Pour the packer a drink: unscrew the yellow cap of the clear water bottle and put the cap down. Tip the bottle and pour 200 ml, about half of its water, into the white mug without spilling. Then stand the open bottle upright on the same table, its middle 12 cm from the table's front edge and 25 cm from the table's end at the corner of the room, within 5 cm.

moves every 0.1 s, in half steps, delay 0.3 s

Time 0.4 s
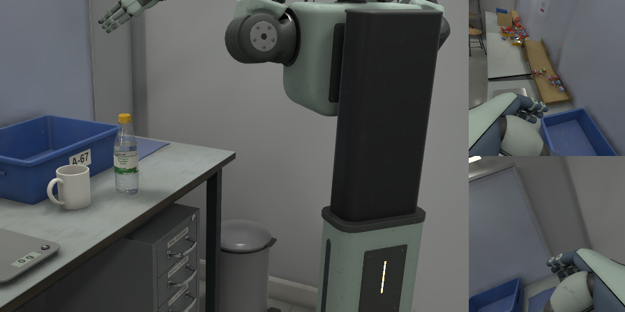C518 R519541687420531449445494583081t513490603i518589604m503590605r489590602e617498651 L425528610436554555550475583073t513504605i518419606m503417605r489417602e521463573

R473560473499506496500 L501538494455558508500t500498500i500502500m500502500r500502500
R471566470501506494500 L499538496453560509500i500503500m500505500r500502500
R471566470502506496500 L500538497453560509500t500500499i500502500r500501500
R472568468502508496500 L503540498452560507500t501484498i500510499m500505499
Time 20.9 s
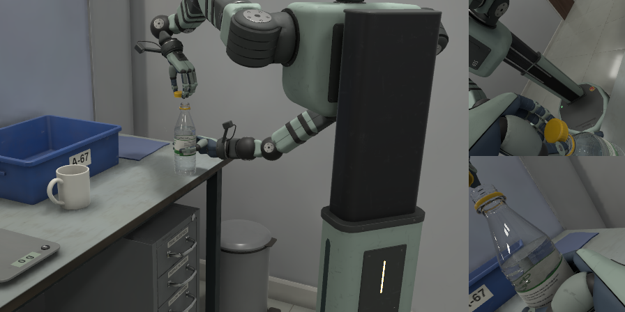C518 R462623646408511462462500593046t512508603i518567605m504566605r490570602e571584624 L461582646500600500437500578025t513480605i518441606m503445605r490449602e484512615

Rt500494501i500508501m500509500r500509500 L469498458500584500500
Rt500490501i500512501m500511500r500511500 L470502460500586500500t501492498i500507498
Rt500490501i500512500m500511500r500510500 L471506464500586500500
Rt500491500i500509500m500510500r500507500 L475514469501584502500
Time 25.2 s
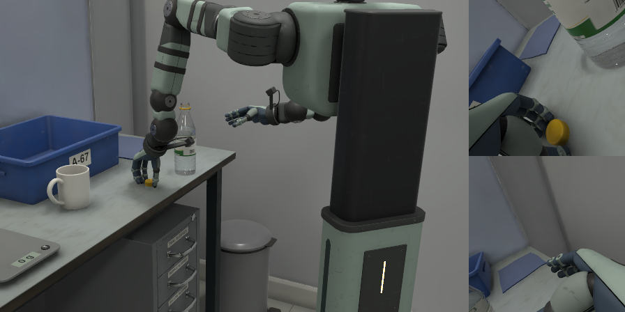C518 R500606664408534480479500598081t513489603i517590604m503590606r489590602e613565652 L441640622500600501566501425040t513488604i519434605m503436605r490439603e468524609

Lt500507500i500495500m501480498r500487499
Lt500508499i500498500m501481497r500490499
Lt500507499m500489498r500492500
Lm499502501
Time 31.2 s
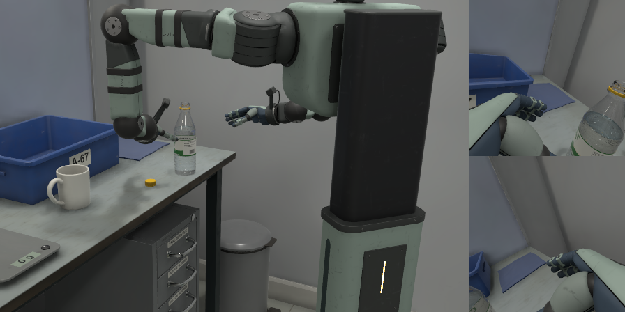C518 R500606664408534480479499598081t513489603i517590604m503590606r489590602e613565652 L450609630557538573579500439081t513511603i517410604m503411605r489410602e437535564

L511524504520500484500e518572493
R502498499500500500500 L507512499e509538493
hold
L503498498500498500500
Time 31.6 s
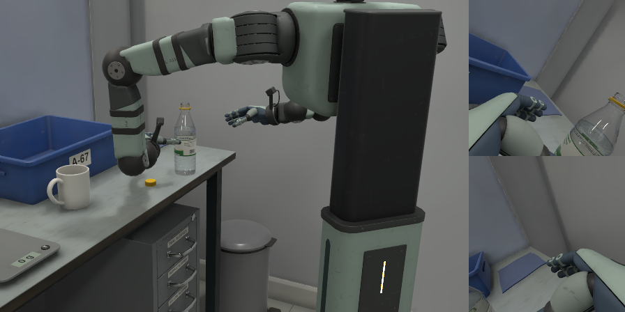C518 R500606664408534480479500598081t513489603i517590604m503590606r489590602e613565652 L452613632560514579580500440081t513511603i517410604m503411605r489410602e439551562

hold
hold
hold
hold
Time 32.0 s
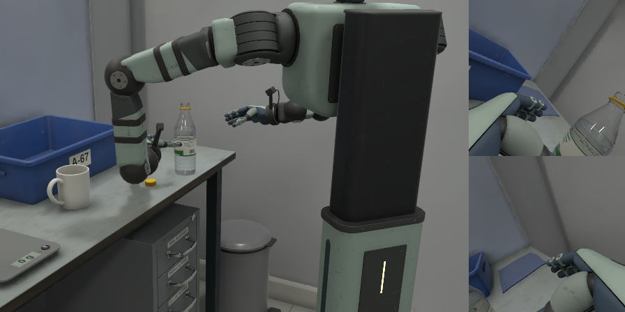C518 R500606664408534480479500598081t513489603i517590604m503590606r489590602e613565652 L452614631560510580580500440081t513511603i517410604m503411605r489410602e440556561

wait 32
L512508511e505510503
L523516525e509522505
L533524535e514532512
L538526541e517536512
L538520544e517532512
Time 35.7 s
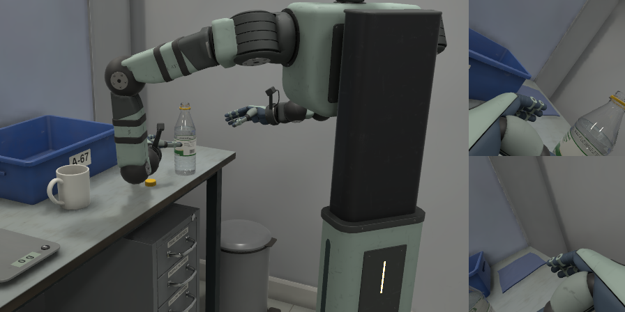C518 R500606664408534480479500598081t513489603i517590604m503590606r489590602e613565652 L453615632560511580580500440081t513511603i517410604m503411605r489410602e440557561

L535514541e514524512
L534508539e513520513
L533504538
L529504533
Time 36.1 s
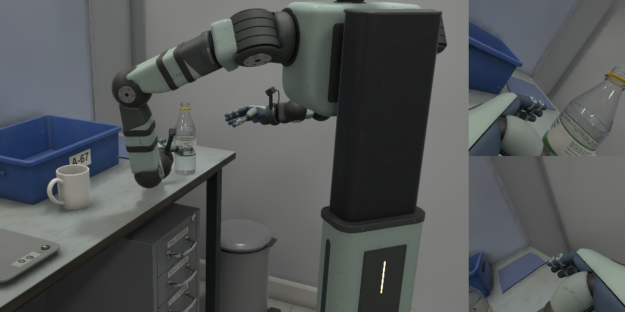C518 R500606664408534480479500598081t513489603i517590604m503590606r489590602e613565652 L460620641560510579580500440081t513511603i517410604m503411605r489410602e444563564

L523502525
L513500513
L507498505
hold
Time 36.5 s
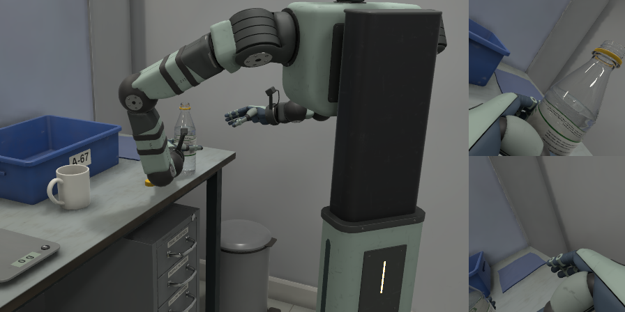C518 R500606664408534480479500598081t513489603i517590604m503590606r489590602e613565652 L467623650560511580580500440081t513511603i517410604m503411605r489410602e447567568

hold
hold
hold
hold
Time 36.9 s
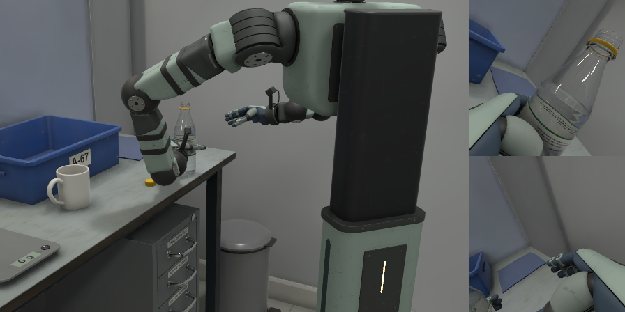C518 R500606664408534480479500598081t513489603i517590604m503590606r489590602e613565652 L468623652560511580580500440081t513511603i517410604m503411605r489410602e447568569

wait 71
Lt500493502i500507502m500502500r500503500
Lt500490502i500509502m500505500r500505500
Li500508501r500505500
Lt499500500i500505500m500505500r500505500
Lt500503500i500503500m500505500r500505500
Li500504500m500505500r500505500
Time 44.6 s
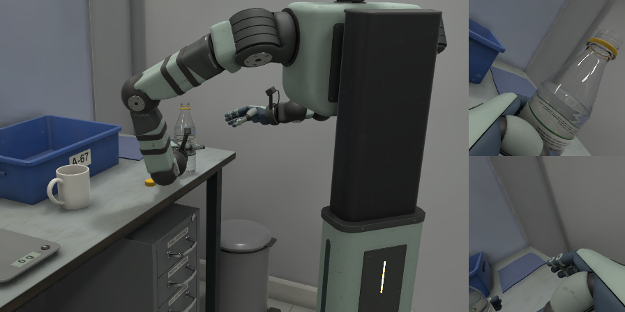C518 R500606664408534480479500598081t513489603i517590604m503590606r489590602e613565652 L468623652560511580580500440076t513504605i517418606m504414605r490414602e447568569

Li500504500m500505500r500505500
Li500504500m500505500r500505500
Li500498500m500505500r500505500
Lm500505500r500505500
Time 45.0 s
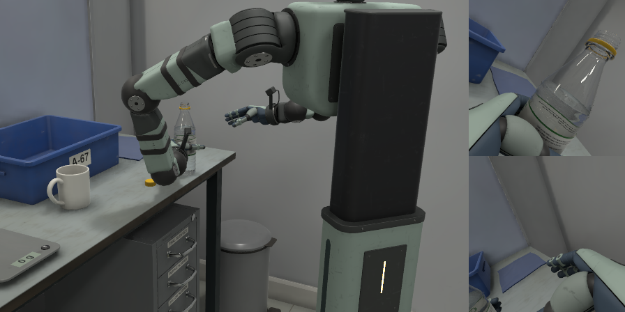C518 R500606664408534480479500598081t513489603i517590604m503590606r489590602e613565652 L468623652560511580580500440072t513507604i517424606m504421605r490421602e447568569

Lm500505500r500505500
Lm500505500r500505500
Li500499500m500505500r500505500
Lm500505500r500505500
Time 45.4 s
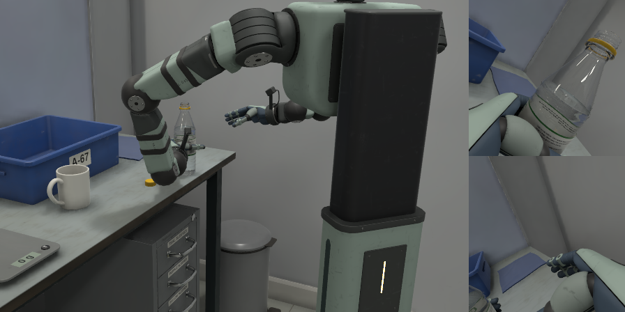C518 R500606664408534480479500598081t513489603i517590604m503590606r489590602e613565652 L468623652560511580580500440070t513507604i517422606m504427605r490427602e447568569

Lm500505500r500501500
Li500499500m500505500r500499500
Lm500505500r500499500
Lt500496501i500501500m500501500r500501500
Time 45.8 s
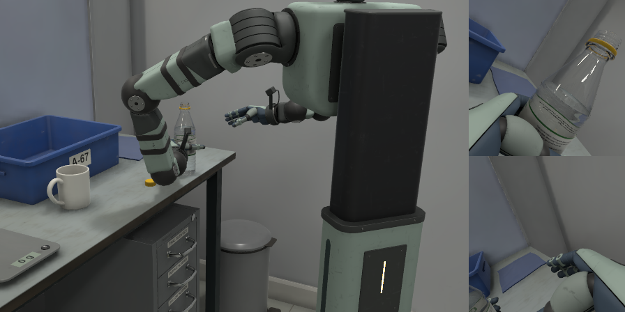C518 R500606664408534480479500598081t513489603i517590604m503590606r489590602e613565652 L468623652559511580580500440067t513507604i517421606m504433605r490431602e447568569

Lt500480503i500510501m500504499r500502500
Lt501465501i500519500m500508497r500504500
L500492497t501460498i500521499m500512496r500506499
L499472496t501466497m500514495r500508499
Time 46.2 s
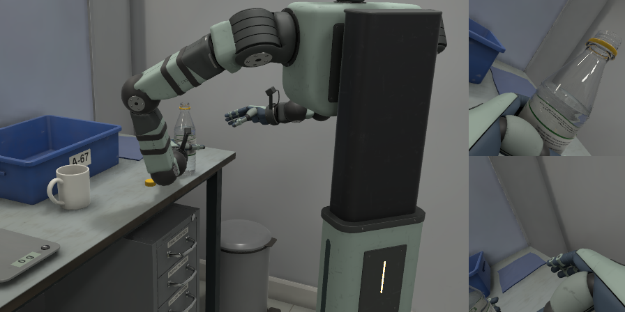C518 R500606664408534480479500598081t513489603i517590604m503590606r489590602e613565652 L468623652560511580580500440065t513506605i517421606m504434606r490430602e447568569

L493454485503494500500t502470495i500516499m500515495r501509499
L478456453503482500500r501509499
L463472422500470500500r501509499e482494430
L454484406500462500500e490510411
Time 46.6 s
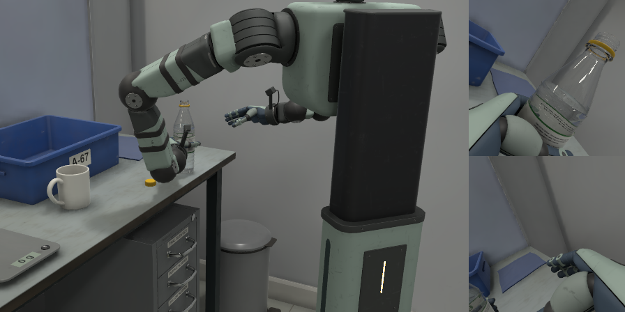C518 R499606664408534480479500598081t513489603i517590604m503590606r489590602e613565652 L467619651559510580580500441044t512490606i517430605m503435605r489431602e446566568

L452490405500462500500e499516419
L457494414500466500500t501477497r500509499e505514435
L463494427500470500500e512516434
L466496432500470500500e517518422
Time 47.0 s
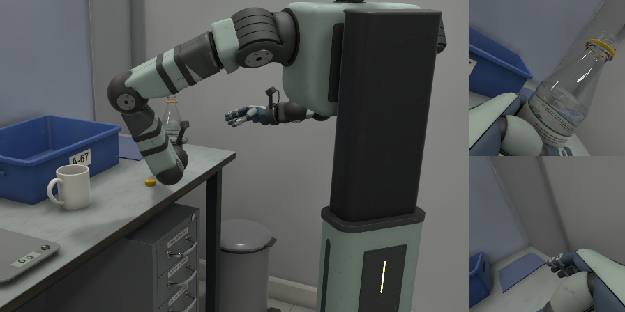C518 R499606664408534480478500598081t513489603i517590604m503590606r489590602e613565652 L456615632536510593593500464040t513487605i517431605m503437605r489432602e443565550

L466494432500470500500e524518417
L466492432501472502500e527514422
L464492429500470497500e530510425
L460494424503468490500e531504427
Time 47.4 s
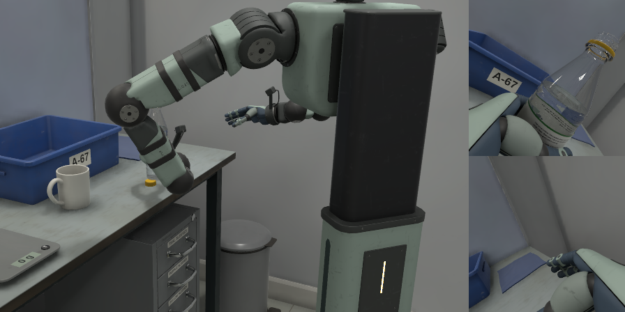C518 R499606664408534480479500598081t513489603i517590604m503590606r489590602e613565652 L449614619517510598599499483041t513488605i517431605m503437605r489433602e445567539

L468492434505472481500e524496440
L484492457508480471500e508486465
L496492482509490467500e494478489
L503494498510496464500e486472501
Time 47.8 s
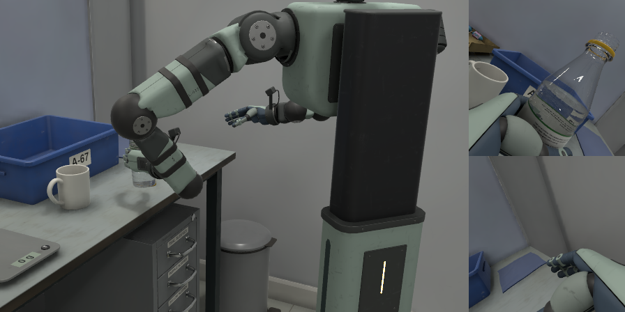C518 R499606664408534480479500598081t513489603i517590604m503590606r489590602e613565652 L440614603495509599600494505041t513488605i517431605m503437605r489432602e451569522

L504496499510500464500t500476496m501513496r501509499
L503498498510500464500
L500500497510500464500
R503498498 L499500498510500464500
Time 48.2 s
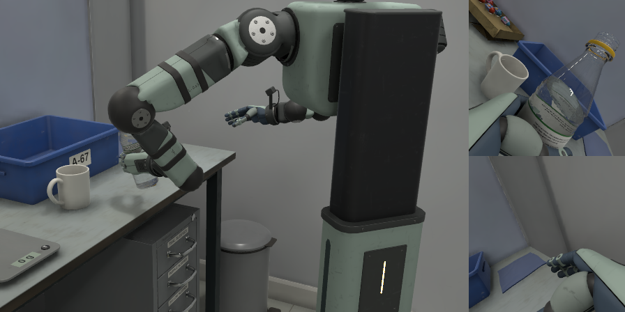C518 R499606664408534480479500598081t513489603i517590604m503590606r489590602e613565652 L439613600491503599593465510041t513488605i517431605m503437605r489432602e449563517

L496502498510500464500
L495504497510500464500
L493506495510500464500
L493508495510500464500
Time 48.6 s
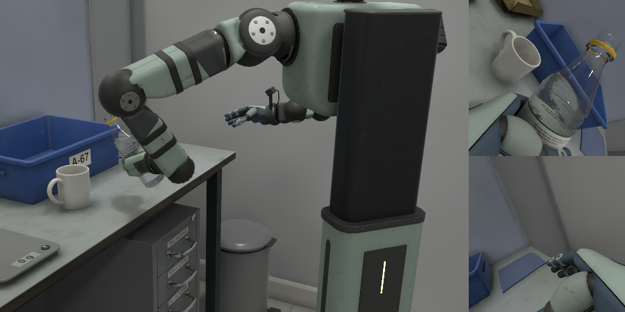C518 R499606664408534480479500598081t513489603i517590604m503590606r489590602e613565652 L438613600491499600582444507040t512487605i517432605m503437605r489432602e446557519

L492508496510500464500
L492510496511500463500
L492508496510500464500
L493506495509500467500
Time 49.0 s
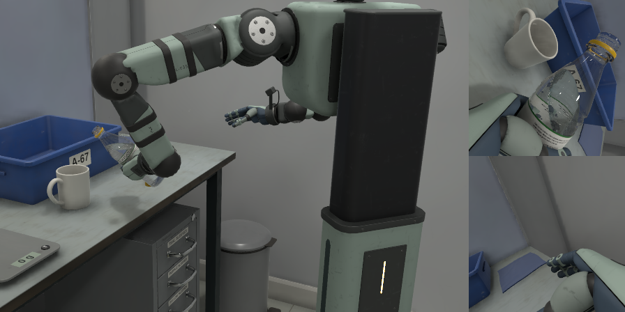C518 R499606664408534480479500598081t513489603i517590604m503590606r489590602e613565652 L436615599489493599561421501040t512487605i517432605m503437605r489432602e442547521

L498502497508500471500
L499498498505500478500t503471494i500522496m500515497r501506499
L499496498503500488500t503467489i500523495m500520495
hold
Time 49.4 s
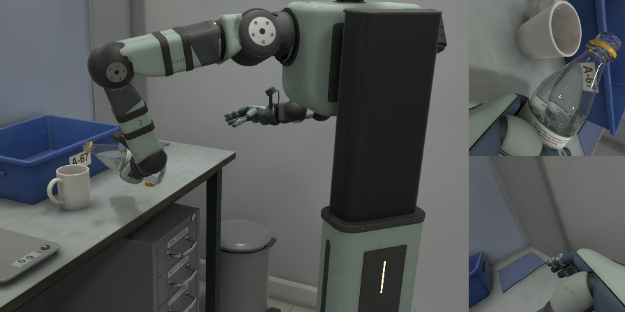C518 R499606664408534480479500598081t513489603i517590604m503590606r489590602e613565652 L434617598487488598542410495040t512487605i518432605m503437605r489432602e441544523

Lt503468489i499522495m501520494
L503496498500500500500t504468490m501520494
hold
hold
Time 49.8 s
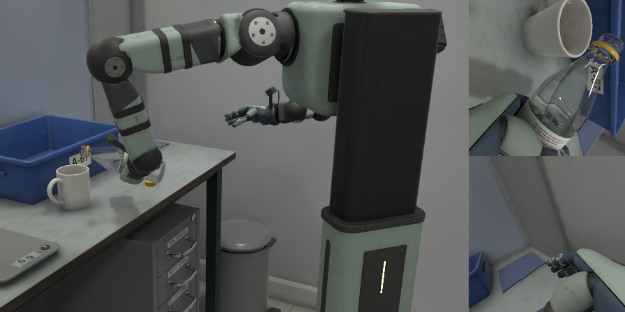C518 R499606664408534480479500598081t513489603i517590604m503590606r489590602e613565652 L433617598486487598535407493033t512484603i518436604m503441606r490434602e440542523

L503498500t504467489i499521496m502520493r500505499
hold
hold
hold
